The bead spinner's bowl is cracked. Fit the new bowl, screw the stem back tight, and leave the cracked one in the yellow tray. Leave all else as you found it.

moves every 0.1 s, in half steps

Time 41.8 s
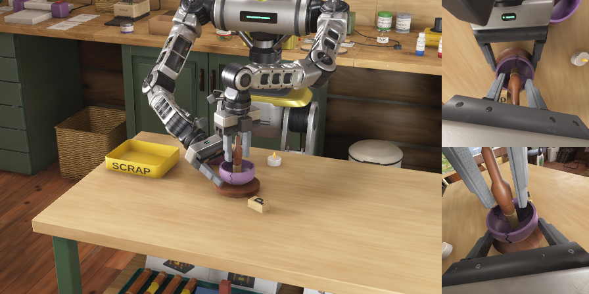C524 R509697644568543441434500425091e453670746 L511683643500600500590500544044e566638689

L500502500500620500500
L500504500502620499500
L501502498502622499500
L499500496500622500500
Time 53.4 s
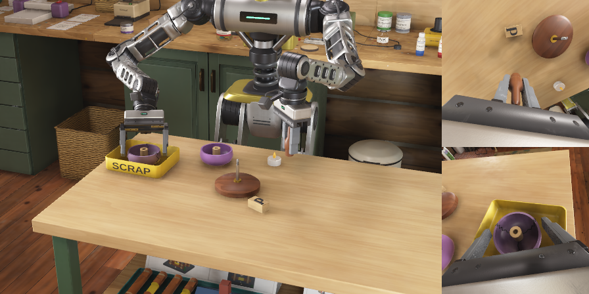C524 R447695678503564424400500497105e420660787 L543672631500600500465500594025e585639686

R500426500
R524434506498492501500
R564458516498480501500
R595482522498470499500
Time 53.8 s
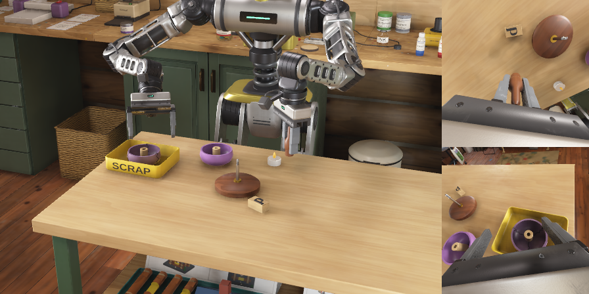C524 R456683680510564424401500487105e417656786 L543672631500600500465500594025e585639686

R608496523498466499500
R608502525498466499503e510512485
R608502525499466498500
R604502524498468499504
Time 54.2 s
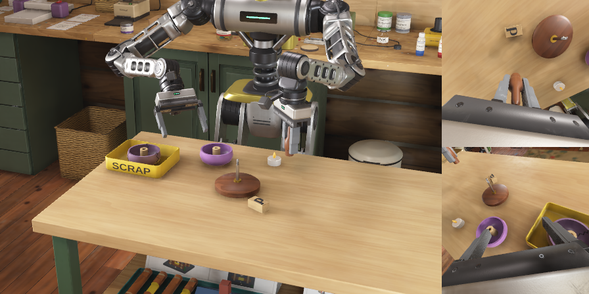C524 R479683685529562428407500463109e420659783 L543672631500600500465500594025e585639686

R596504524498470501500
R578504520500474500500
R558500515499482498500
R536500509499490498500
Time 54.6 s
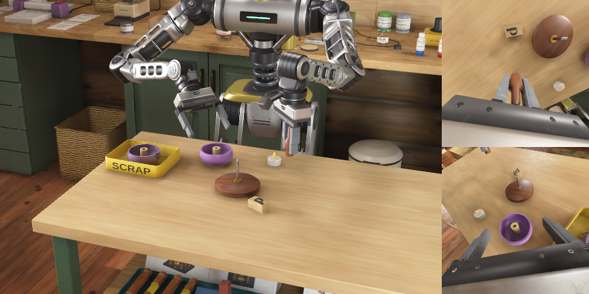C524 R494683689541561433414500448109e423663779 L543673631500600500465500594025e585639686

R516500504500494500500
hold
hold
hold
R502520493
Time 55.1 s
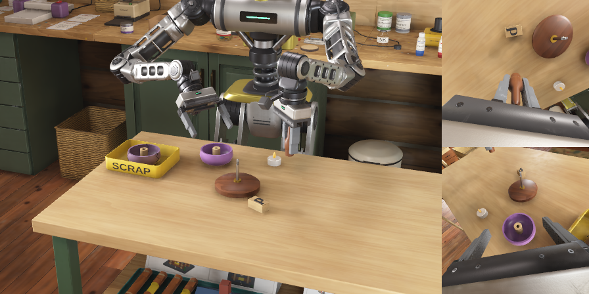C524 R495683689542562433415500447109e424663778 L543672631500600500465500594025e585639686

R507540486
R510548483
R510548483
R509546481
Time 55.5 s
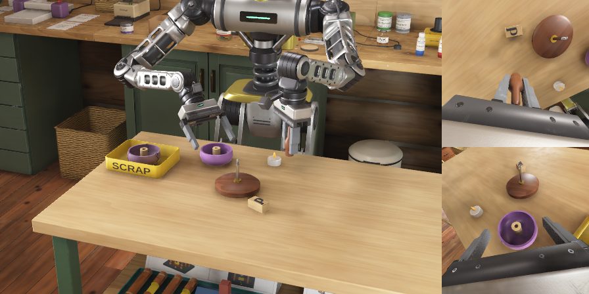C524 R497691686542562433415500447109e427668777 L543672631500600500465500594025e585639686

R511540480e516514490
R512532482e513510488
R508524485
R504514493
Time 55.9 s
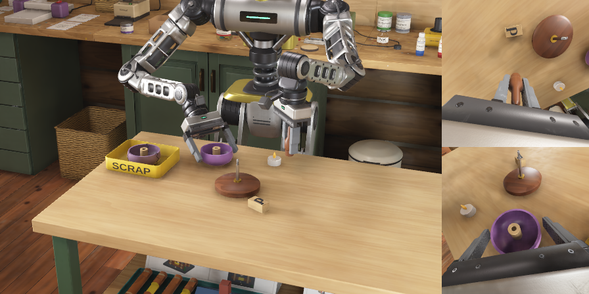C524 R499699682542562433415500447109e431670775 L543672631500600500465500594025e585639686

hold
R500502500
R500500500500500500495
R500500500
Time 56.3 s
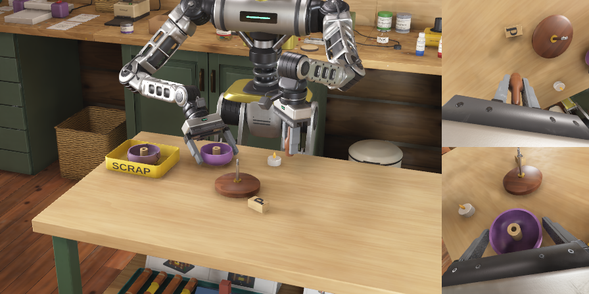C524 R499701682542562433415500447108e431671775 L543672631500600500465500594025e585639686

R500500500500500500495
hold
R500500500500500500495
hold
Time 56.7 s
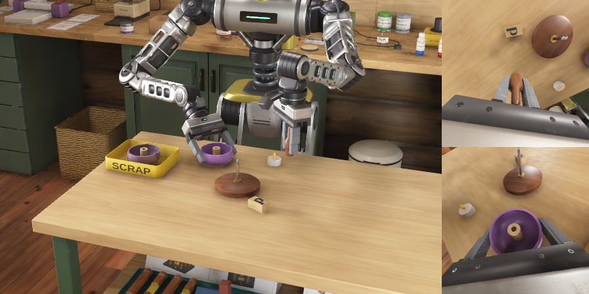C524 R499701682542562433415500447095e431671775 L543672631500600500465500594025e585639686

R498500501500500500495
hold
R500500500500500500495
hold
hold
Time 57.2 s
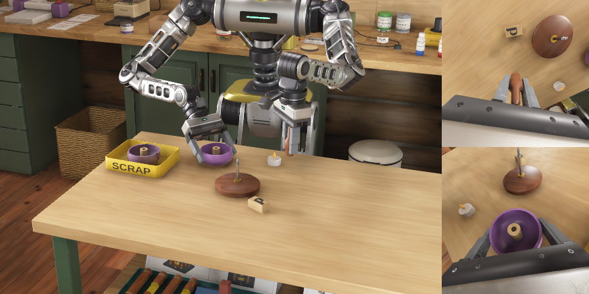C524 R499701682542562433415500447095e431670775 L543672631500600500465500594025e585639686

R500472500
R499442498
R504418491
R509408479500496500500
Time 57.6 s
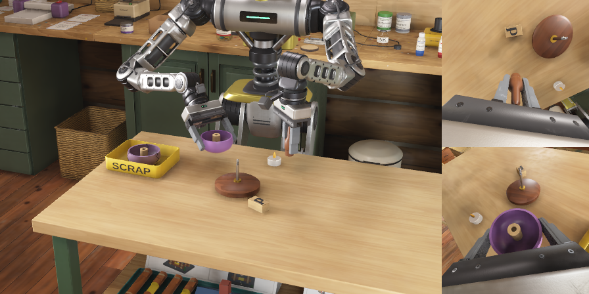C524 R500688680542562433415500447095e430668772 L543672631500600500465500594025e585639686

R517418454500490500500
R524438429500486500500
R532460413500482500500
R535474406500480500500
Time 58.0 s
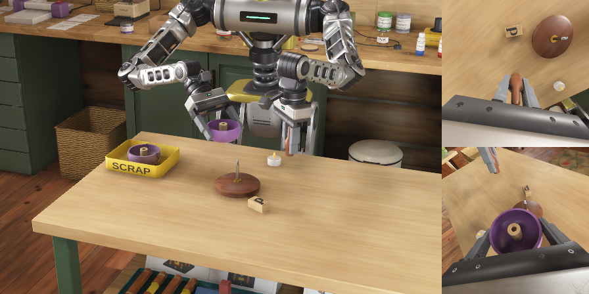C524 R505676665550562439422500437095e434662755 L543672631500600500465500594025e585639686

R534486404498480501500
R533494406498480501500
R530500417500484500500
R525506431499486498500
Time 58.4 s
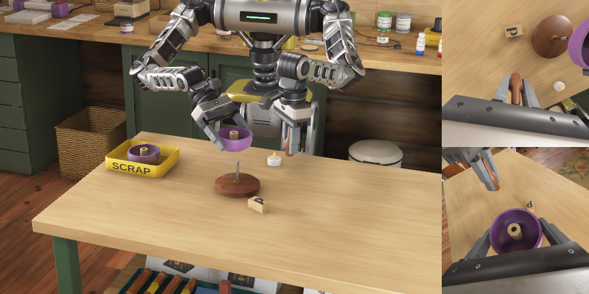C524 R512674646558562447432501427095e445656738 L543673631500600500465500594025e585639686

R515516455498492501500
R505522474498496501500
R501518489
hold
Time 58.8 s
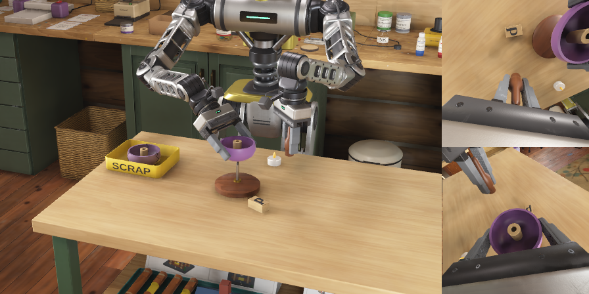C524 R514678641560561448434500424095e451655734 L543672631500600500465500594025e585639686

hold
hold
R500508500
R500516500
R502520501
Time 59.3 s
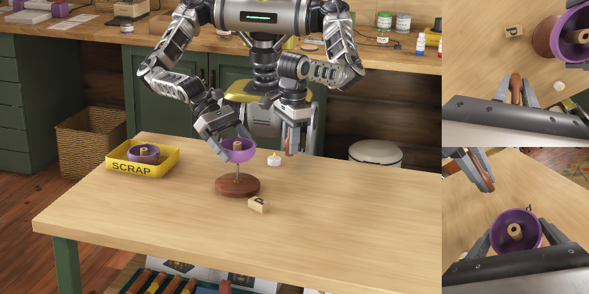C524 R514679641560561448434500425095e451655734 L543672631500600500465500594025e585639686

R500520500
R500522500
R500522500
R500526500
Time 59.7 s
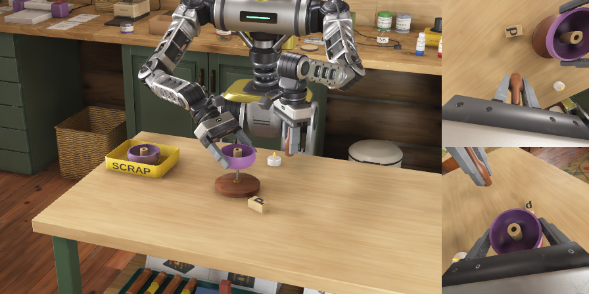C524 R514684641560561448434500425095e452657735 L543672631500600500465500594025e585639686

R500532500
R500536500
R500536500
R498530501
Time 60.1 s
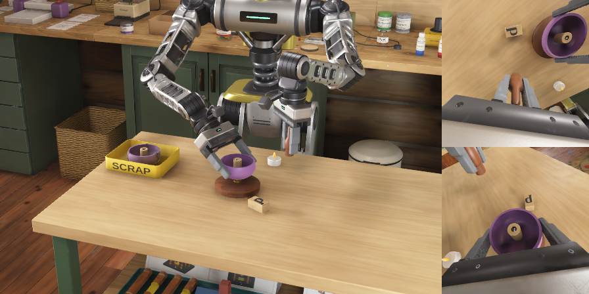C524 R514692641560561448434500425095e453660736 L543672631500600500465500594025e585639686

R500522500
R500512500
hold
hold
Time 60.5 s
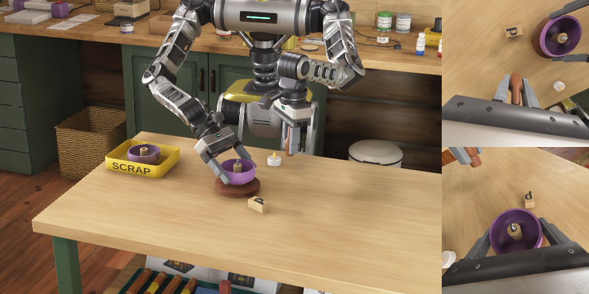C524 R514694641560561448434500425095e454661736 L543672631500600500465500594025e585639686

R500502500500500500512 L500500500500500500490
hold
hold
hold
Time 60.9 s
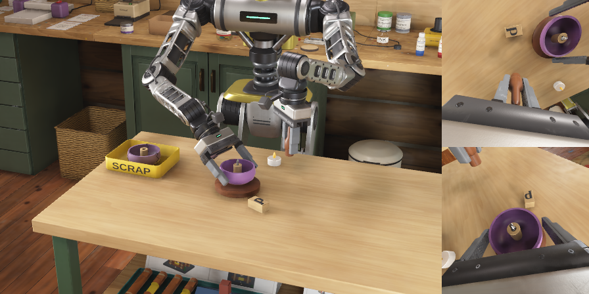C524 R514695641560561448434500425107e454661736 L543672631500600500465500594025e585639686

R497500505498500499500 L487502506
R492500508494500491500 L464504514
R485500512488500487500 L438504523
R479500516485500483497 L419504530
